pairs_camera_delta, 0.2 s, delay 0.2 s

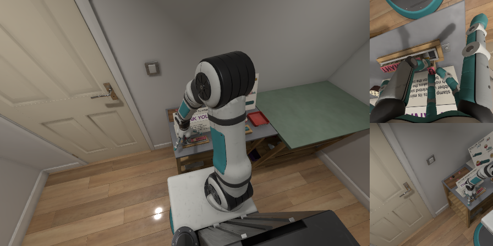R 5 106 866, 6 56 83, -53 -68 50, 21, tips 0 -18 147, 104 -34 136, 11 15 146, -11 16 147, -106 -34 134. Base. Camera 818, 0 -60 -80

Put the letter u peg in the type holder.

position x=+9 y=-12 z=+8 rotation rx=+0.4 ry=-1.4 rz=-2.0 grip=-14 thumb thumb_x=+0 thumb_y=+3 thumb_z=-1 index index_x=+4 index_y=-1 index_z=-4 middle middle_x=-1 middle_y=-1 middle_z=-1 ring ring_x=+2 ring_y=-3 ring_z=-2 little little_x=+1 little_y=+0 little_z=+1 | base forward=+0 left=+0 turn_left=+0.0
